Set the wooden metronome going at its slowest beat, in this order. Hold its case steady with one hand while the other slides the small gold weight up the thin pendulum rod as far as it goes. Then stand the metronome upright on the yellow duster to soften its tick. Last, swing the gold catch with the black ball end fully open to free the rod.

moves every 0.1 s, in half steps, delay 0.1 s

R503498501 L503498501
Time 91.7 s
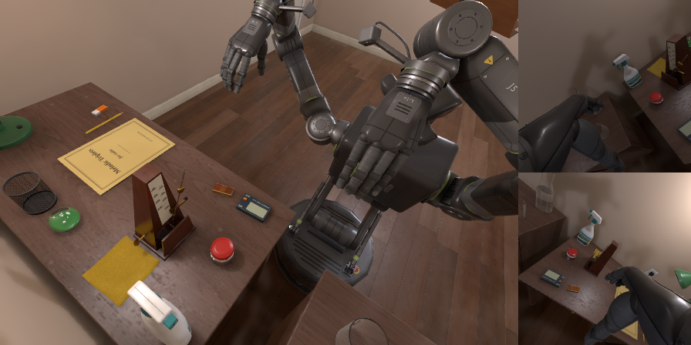C549 R503585403500600500444500417096t515488623i521606624m504606625r487607622l472604602e535588477 L553576325500600500556500583096t515512623i521394624m504394625r487393622l472396602e630562311

Lm500502500
Li498500500m500519499r500511501l500502501
Li496500500m500544485r500542494l502524507
Li495500500m502555462r502564467l506554496
Lm502542456r503552448l507562468
Li498500500m502518468r502524456l504538454
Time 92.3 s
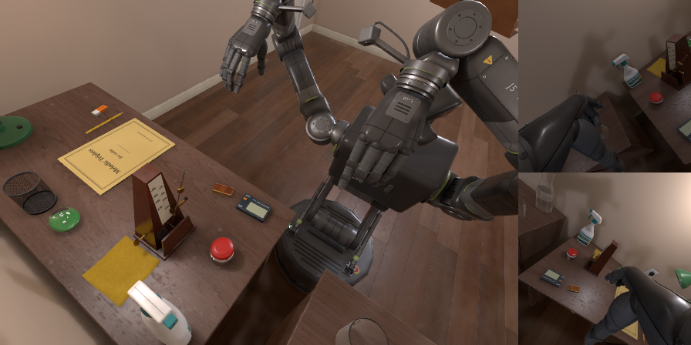C549 R503585403500600500444500417096t515488623i521606624m504606625r487607622l472604602e535589477 L553576325500600500556500583073t515512623i516395624m505452591r489457592l477450598e630562311

Ll502512463
Lm500501494r500500495l500500484
Li500501500m500500496r500499495l501500494
R492500490497500499500t500505501i500495501m500495500r500495500l500497502 L494504500502502506500t500494501i500506501
R476502475496498495500 L477514502503502514500t500489501i500511501m500500498
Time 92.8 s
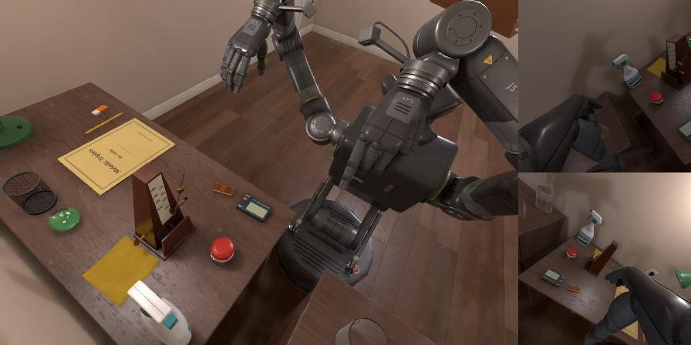C549 R502585402501600500444500417096t515489623i521604625m504605625r487606622l472604603e535589477 L553576325499600500556500583069t515511623i516397624m506456575r490460567l479461560e630563311

R453508454492498490500i500495501m500495500r500495500l500497502 L458528503507504525500t500488501i500515501r500500499
R437512438491496486500t500505501m500499500l500498501 L441538503509506531500t500487500i500514500
R427514429488496485500t500501500m500498500 L433544504511508536500t500487500i500513500
R423514424488496485500m500499500 L429546505510506539500t500487500i500511500
R421514425488496485500e450484446 L431546504511506541500t500494500i500506500
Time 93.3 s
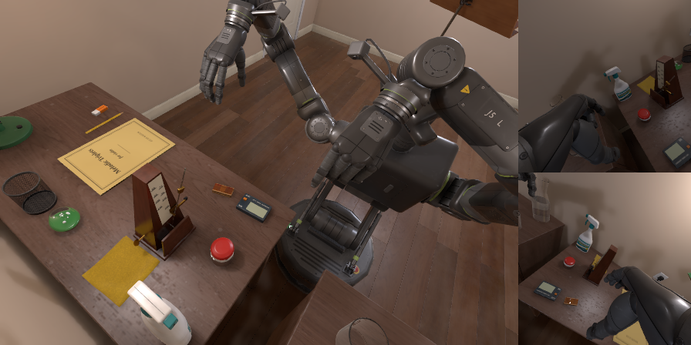C549 R490588390510599493446500416090t515495624i521600626m504601625r488601622l472600605e526587471 L539584326478597507559508580041t515493624i516417625m506456574r490460566l479461559e628568305

R421516425487496483500e451484442 L429546505511506541500t500495500i500504500
R421516425486496484500 L429548505510508539500t500497500
R421516425486498484500 L429548505510508539500t500497500e481544471
R421516425486498486500 L429550505510508539500i500503500
R421514425486498486500 L429550505511506541500t500493499i500509499m500500498r500500498l500499499
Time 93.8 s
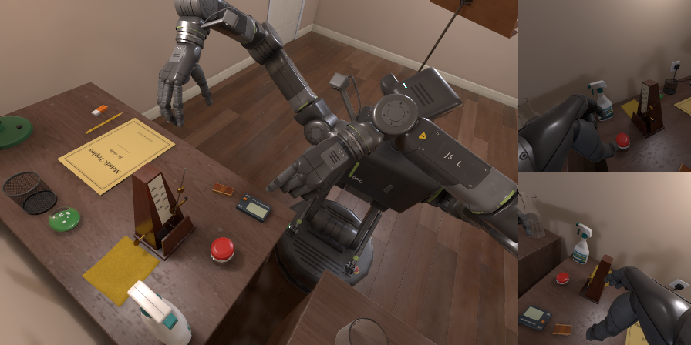C549 R470592371525596484448499414091t515494624i521599626m504600625r488601622l472600605e514583455 L520596327449584517559520578031t515485624i516422625m506456574r490460566l479461559e624578296

R423514424486496486500 L429550505511506541500t500498500i500502500m501500500r500500499l500499500
R420514423486496484500e441516394 L428550508511506541500t499500500i500497500m500500501r500501500
R423516424486496484500e440530386 L429548505510508539500t500502501r500500501l500500501
R428518427485498482500e441540377 L434546505509508537500i499497500
R438522431485496482500e455544372 L436544505509506535500t500501500
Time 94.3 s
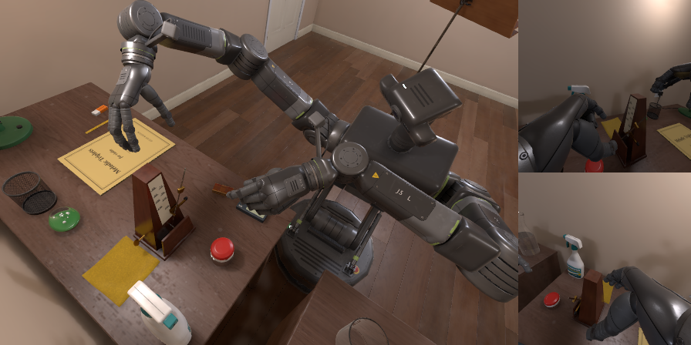C549 R451596352538589475451497413091t515494624i521599626m504600625r488601622l472600605e501584432 L501607328427562527555532577029t515484625i516423625m506456574r490460566l479461559e616593290

R455528436484496480500e461552372 L438542506511506534500
R472536447484496480500 L440540505510506533500
R491536463487496481500 L448536502509504529500
R505524479489496487500 L460526502505502524500
R511508494493498492500 L481512505504502516500
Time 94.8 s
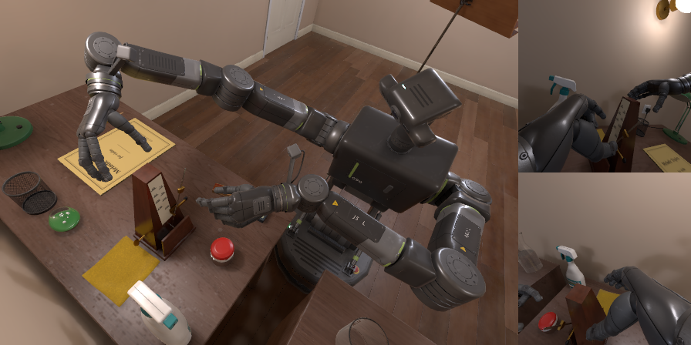C549 R442604338553578467454494412091t515494624i521599626m504600625r488601622l472600605e493595407 L486617329415540535550539577030t515484624i515423625m506456575r490460566l478461560e606614290

hold
L502498499501500502500
L503498497e499494503
hold
hold
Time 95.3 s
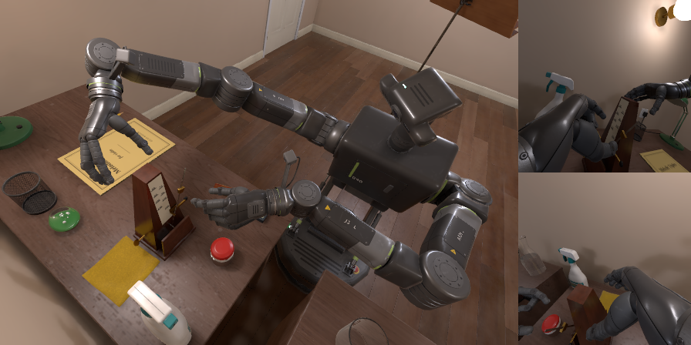C549 R443604338555576466454493411091t515494624i521599626m504600625r488601622l472600605e493596407 L484618330413535536548541577030t515484624i515423625m506456575r490460566l478461560e604620291

hold
hold
R507498502
R510496503 L505494502
R511496502 L507494502
hold
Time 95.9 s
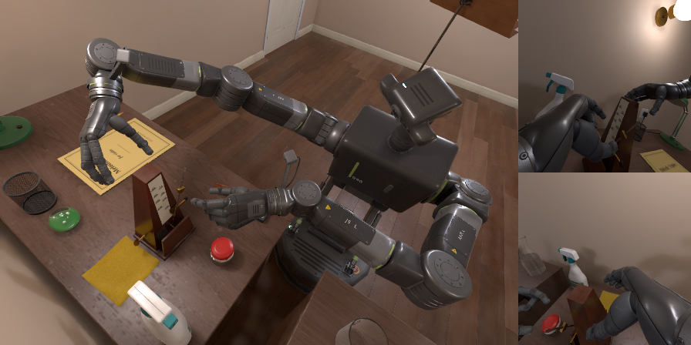C549 R443604338555576466454493412091t515494624i521599626m504600625r488601622l472600605e493596408 L484618330413535536548541577030t515484624i515423625m506456575r490460566l478461560e604619291

R507496502
hold
hold
R512510498t500505500i500497500m500496500r500496500e492516514
R519522493t500506500i500496500m500495500r500495500l500499500e491524533
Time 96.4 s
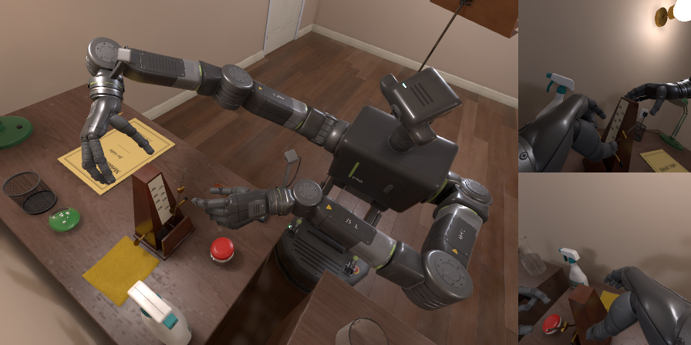C549 R444604338555577466454493412091t515494624i521599626m504600625r488601622l472600605e493596409 L484618330413535536548541577030t515484624i515423625m506456575r490460566l478461560e605619291

R526536488t500506500i500496500m500495500r500495500e490530547
R530540484t500506500i500496500m500495500r500495500l500501500
R535544480t500506500i500496500m500495500r500495500l500499501
R535540480t500506500i500496500m500495500r500495500l501494503
R530534484t500505500i500497500m500495500r500495500l501499501
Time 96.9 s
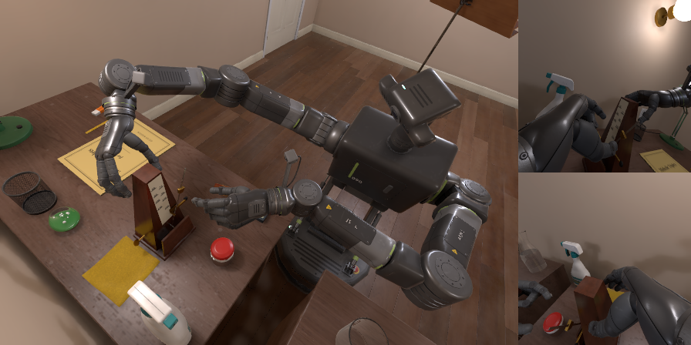C549 R450614334555577466454493411073t515504624i521592626m504592625r488592622l472599605e491601420 L484617330413535536548541577030t515484624i515423625m506456575r490460566l478461560e605619291

R522524490t500505500i500496500m500495500r500495500l500497501
R513510495t500505500m500495500r500495500l500497501
R508502499t500505500i500496500m500495500r500495500l500495502
Rt500504500i500496500m500495500r500495500l500494501
Rt500499500m500495500r500495500l499495501
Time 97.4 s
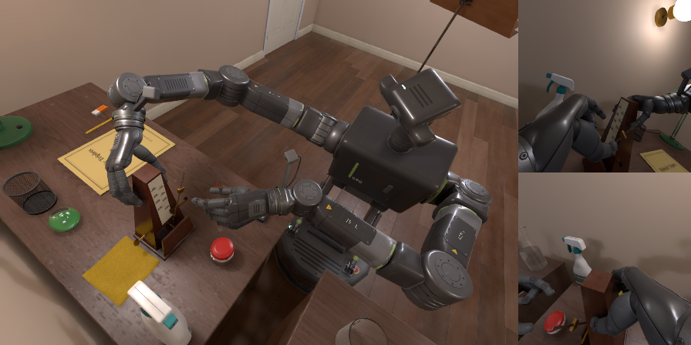C549 R453619332555576466454493411060t515510624i521587626m504584625r488585622l473590609e490604424 L484617330413535536548541577030t515484624i515423625m506456575r490460566l478461560e605619291

Ri500496500m500495500r500495500l499497500
Ri500496500m500499500r500495500l499501499
Ri500496500m500501500r500495500l499503498
Ri500496500m500501500r500501500l499504498
Ri500495500r500501500l499506498
Rt500507500i500497500m500498500r500499500l499508498
